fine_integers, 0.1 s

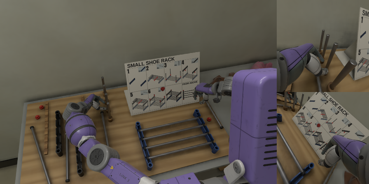R 552 -151 131, 0 0 -100, 91 42 0, 11, tips 15 29 124, 15 65 126, 7 43 74, -10 40 66. L 677 339 79, -1 -68 -73, -100 1 0, 16, tips 15 -25 124, 15 -68 125, 7 -43 74, -10 -40 66. Base. Camera 18 352 982, 60 -19 -77, -26 -96 3
55234,-15113,13148,16875,26469,-62,1076,1504,2850,12412,1496,6520,12553,672,4333,7384,-1002,3985,6573,67747,33877,7902,17766,-17902,6922,1579,1519,-2502,12444,1537,-6830,12522,668,-4332,7391,-1004,-3994,6594,0,0,0

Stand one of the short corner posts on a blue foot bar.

55245,-15128,13139,16905,26464,-82,1061,1514,2838,12415,1482,6493,12549,665,4343,7373,-1000,3960,6530,67714,32716,6671,17771,-17910,6911,1575,1532,-2491,12443,1525,-6875,12520,664,-4329,7398,-1004,-3994,6604,3,-3,0
